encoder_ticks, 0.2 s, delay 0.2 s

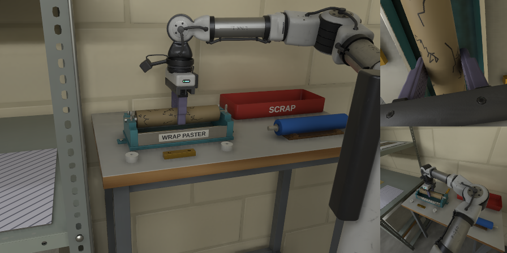R joints 2 108 -92 92 -71 87 -18, 622 384 57, -1 1 -100, 96 28 -1, 43. Torso joints 553. Camera -227 385 350, 94 -4 -35, -3 -100 3
2075,3276,1005,3093,1235,3040,1848,43,553

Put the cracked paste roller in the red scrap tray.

2079,3314,1045,3061,1273,3087,1828,33,554
